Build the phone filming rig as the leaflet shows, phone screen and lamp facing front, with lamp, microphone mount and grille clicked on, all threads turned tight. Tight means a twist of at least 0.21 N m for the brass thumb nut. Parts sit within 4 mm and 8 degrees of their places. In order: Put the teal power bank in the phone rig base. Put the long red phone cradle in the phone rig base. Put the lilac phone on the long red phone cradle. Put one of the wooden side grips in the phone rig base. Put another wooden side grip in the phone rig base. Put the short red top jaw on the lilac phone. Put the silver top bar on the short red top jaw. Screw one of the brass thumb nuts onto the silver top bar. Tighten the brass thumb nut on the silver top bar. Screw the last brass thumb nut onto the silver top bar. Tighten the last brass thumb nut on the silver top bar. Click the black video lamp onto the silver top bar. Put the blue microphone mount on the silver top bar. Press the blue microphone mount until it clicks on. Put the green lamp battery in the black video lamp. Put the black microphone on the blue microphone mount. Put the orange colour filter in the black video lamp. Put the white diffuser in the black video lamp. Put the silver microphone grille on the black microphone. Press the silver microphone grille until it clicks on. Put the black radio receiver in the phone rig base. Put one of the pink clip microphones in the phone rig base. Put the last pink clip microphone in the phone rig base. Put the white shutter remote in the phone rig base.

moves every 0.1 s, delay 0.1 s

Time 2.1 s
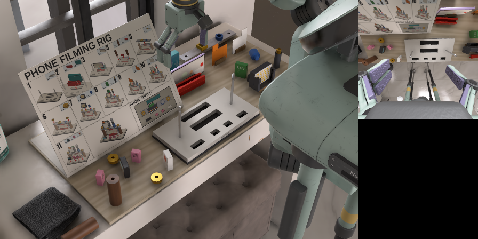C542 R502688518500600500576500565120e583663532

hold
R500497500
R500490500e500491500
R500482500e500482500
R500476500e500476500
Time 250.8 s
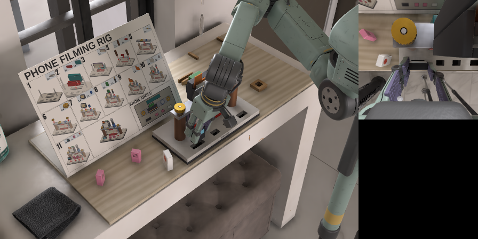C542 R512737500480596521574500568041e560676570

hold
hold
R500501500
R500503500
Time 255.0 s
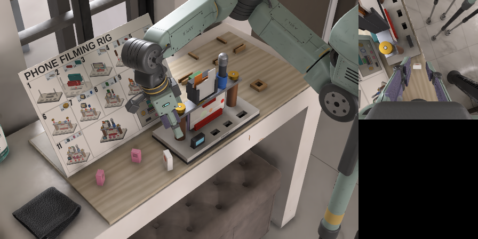C542 R495720485528596509531500405037e540663546

R487503499500536500500e501510508
R487504501500536500500e504504507
R487504501500535500500e503510510
R486504502500535501500e504511512
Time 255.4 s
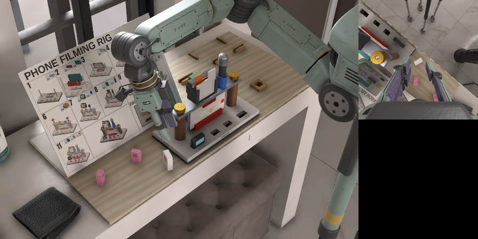C542 R489721485529595494480500402037e540666548

R485505503500536501500e506507512
R486505505500536500500e507509513
R486505505500536500500e506509512
R485506506500535500500e508505511
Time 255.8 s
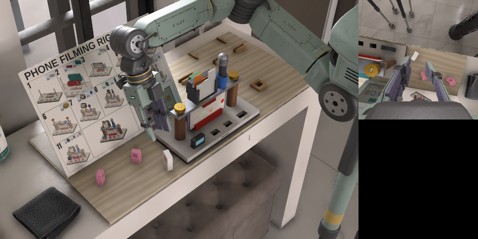C542 R483723486522596481435500424037e542670553

R485505505500534500500e507508511
R486506506500534500500e507508511
R486507505500534500500e509501509
R486508506500534501500
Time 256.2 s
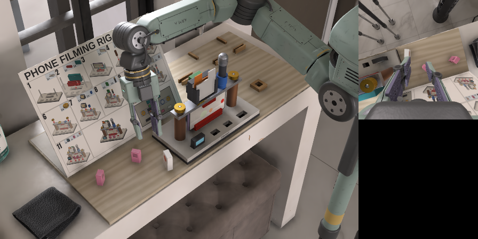C542 R478725488511596473407500464036e545673557

R487509505500532501500
R488511505500530500500e507497505
R489514504500526500500e502509506
R492519503500518500500e500513506
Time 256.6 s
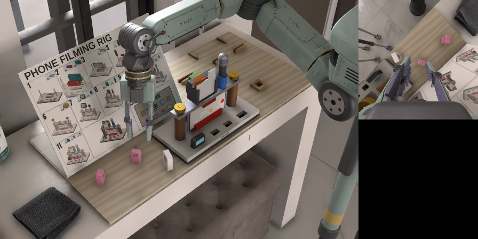C542 R472729491497596471400500509037e548671560

R496522502500510500500e499511504
R498515501500504500500e500505502
Re500502501
hold
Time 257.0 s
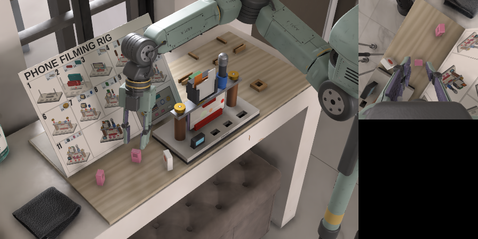C542 R470737492492596472404500527037e548675561

hold
R500506500500499500500
R500513500500498500500
R500517499500498500500
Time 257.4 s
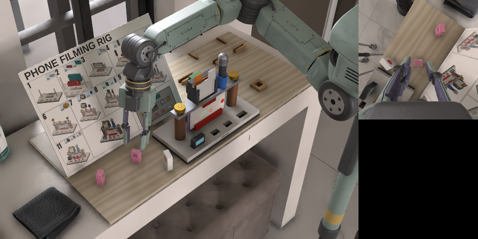C542 R470737492492596472404500527037e548676561

R500517500500498500500
R500516500
R500515500
R500509499
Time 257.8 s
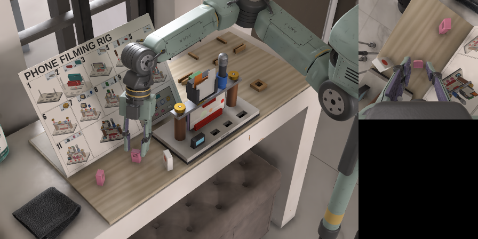C542 R470744492493596471403500524037e547679562

hold
R500500500
R500500501500500500483
hold
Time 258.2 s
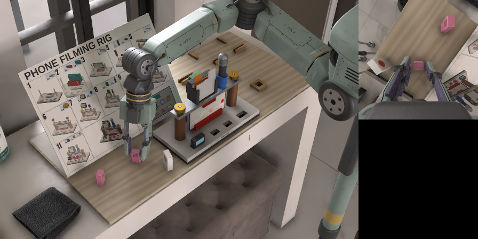C542 R470747491493596471403500524037e547680562

hold
hold
hold
hold
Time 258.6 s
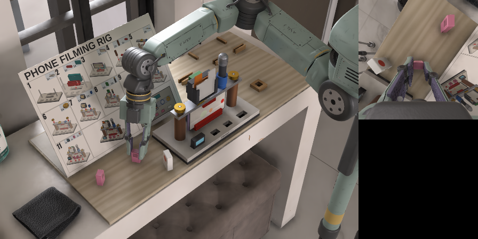C542 R470747492493596471403500524024e547680562

hold
R500500500500500500494
hold
hold
hold
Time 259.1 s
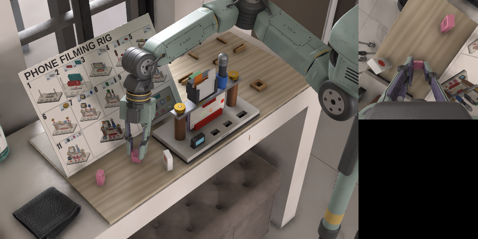C542 R470747492493596471403500524023e547680562

hold
R501485499500498500500
R503471499500495500500
R508467499500488500500
R512475499500481500500
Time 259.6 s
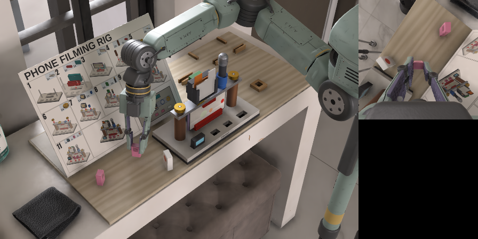C542 R470739491494596471402500519023e547678562

R515482499500475500500
R518486498500472500500
R520490497500469500500
R520494498500467499500
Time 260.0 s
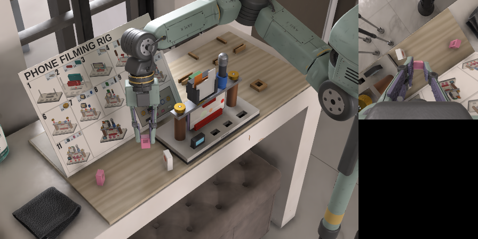C542 R477732491504596471401499483023e548677562

R520496498500466499500e493510497
R521497498500464500500e492510496
R522498498500464500500
R522498498501464500500
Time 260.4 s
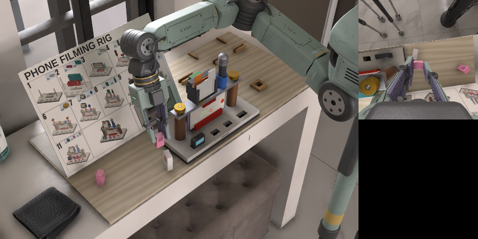C542 R486730490517596476421499438023e545680561

R522498498500464500500
R522499498500463500500
R522499498500463499500e495495494
R522499498501463499500e497488493
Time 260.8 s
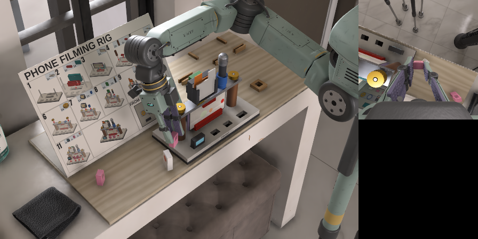C542 R495730489526596488462499407023e543682559

R522498499500464500500e498491495
R522498499500463500500e500490496
R520499501500464500500e502485496
R519499502500464499500e502489497
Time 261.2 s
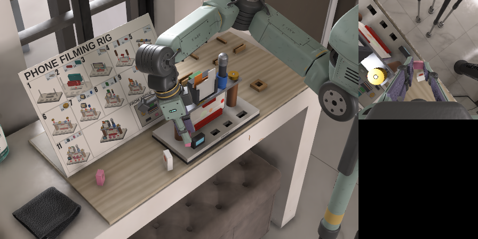C542 R504729489529596504514500401023e542678557

R517499504500464499500
R516499506500464500500e504494501
R516499507500464500500e508487502
R515499509500464500500e509491504
